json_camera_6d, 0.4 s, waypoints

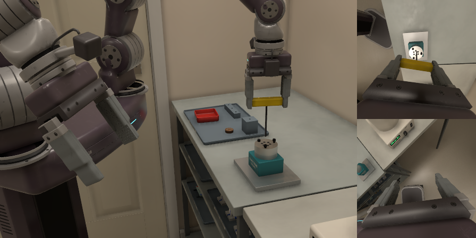R -94 47 488, 53 81 23, -33 45 -83, 94. L 218 -41 869, 6 92 38, 100 -4 -5, 75. Base. Camera 503, -7 -92 -38
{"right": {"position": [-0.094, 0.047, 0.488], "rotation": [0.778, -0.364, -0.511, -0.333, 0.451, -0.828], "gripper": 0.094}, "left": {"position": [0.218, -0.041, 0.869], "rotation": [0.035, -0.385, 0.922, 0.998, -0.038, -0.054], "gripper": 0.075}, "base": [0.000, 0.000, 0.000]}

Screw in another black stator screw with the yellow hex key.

{"right": {"position": [-0.095, 0.047, 0.488], "rotation": [0.778, -0.365, -0.511, -0.333, 0.451, -0.828], "gripper": 0.094}, "left": {"position": [0.228, -0.041, 0.865], "rotation": [-0.747, -0.219, 0.628, 0.663, -0.317, 0.678], "gripper": 0.065}, "base": [0.000, 0.000, 0.000]}
